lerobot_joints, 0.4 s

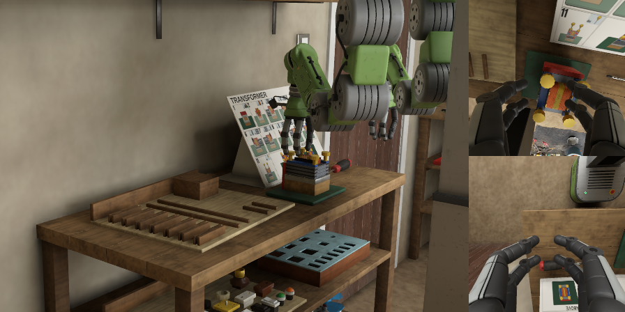R joints 51 -21 79 56 62 -150 -79, 332 -504 135, 0 0 -100, 0 100 0, 22, tips 18 -19 147, 18 19 147, -18 19 147, -18 -19 146. L joints -43 8 51 57 66 -155 -150, 429 -129 139, 0 0 -100, 18 -98 0, 61, tips 18 38 147, 18 -38 147, -18 -40 147, -18 39 147. Torso joints 779. Base. Camera -513 1476 536, 57 -79 -22, -81 -59 2
{"right_j1.pos": 50.6, "right_j2.pos": -21.2, "right_j3.pos": 78.8, "right_j4.pos": 56.0, "right_j5.pos": 61.5, "right_j6.pos": -149.7, "right_j7.pos": -78.9, "right_grip.pos": 18, "right_thumb_x.pos": 18.3, "right_thumb_y.pos": -19.1, "right_thumb_z.pos": 146.7, "right_index_x.pos": 18.4, "right_index_y.pos": 19.2, "right_index_z.pos": 146.5, "right_middle_x.pos": -18.4, "right_middle_y.pos": 19.0, "right_middle_z.pos": 146.9, "right_ring_x.pos": -18.4, "right_ring_y.pos": -18.8, "right_ring_z.pos": 146.4, "left_j1.pos": -43.2, "left_j2.pos": 7.7, "left_j3.pos": 51.0, "left_j4.pos": 57.0, "left_j5.pos": 66.0, "left_j6.pos": -155.1, "left_j7.pos": -150.2, "left_grip.pos": 48, "left_thumb_x.pos": 18.2, "left_thumb_y.pos": 38.4, "left_thumb_z.pos": 146.7, "left_index_x.pos": 18.4, "left_index_y.pos": -38.1, "left_index_z.pos": 146.6, "left_middle_x.pos": -18.4, "left_middle_y.pos": -39.5, "left_middle_z.pos": 146.6, "left_ring_x.pos": -18.4, "left_ring_y.pos": 39.5, "left_ring_z.pos": 146.5, "t1.pos": 779.2, "forward.pos": 0.0, "left.pos": 0.0, "turn_left.pos": 0.0}

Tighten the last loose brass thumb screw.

{"right_j1.pos": 50.6, "right_j2.pos": -21.3, "right_j3.pos": 78.8, "right_j4.pos": 56.0, "right_j5.pos": 61.5, "right_j6.pos": -149.8, "right_j7.pos": -78.9, "right_grip.pos": 18, "right_thumb_x.pos": 18.3, "right_thumb_y.pos": -19.9, "right_thumb_z.pos": 146.3, "right_index_x.pos": 18.4, "right_index_y.pos": 19.5, "right_index_z.pos": 146.6, "right_middle_x.pos": -18.4, "right_middle_y.pos": 19.1, "right_middle_z.pos": 146.6, "right_ring_x.pos": -18.4, "right_ring_y.pos": -18.9, "right_ring_z.pos": 147.0, "left_j1.pos": -41.9, "left_j2.pos": 3.7, "left_j3.pos": 60.2, "left_j4.pos": 53.1, "left_j5.pos": 69.1, "left_j6.pos": -158.4, "left_j7.pos": -141.8, "left_grip.pos": 48, "left_thumb_x.pos": 18.3, "left_thumb_y.pos": 38.6, "left_thumb_z.pos": 146.7, "left_index_x.pos": 18.4, "left_index_y.pos": -38.0, "left_index_z.pos": 146.5, "left_middle_x.pos": -18.4, "left_middle_y.pos": -38.5, "left_middle_z.pos": 146.6, "left_ring_x.pos": -18.4, "left_ring_y.pos": 38.5, "left_ring_z.pos": 146.5, "t1.pos": 779.2, "forward.pos": 0.0, "left.pos": -0.2, "turn_left.pos": 0.0}
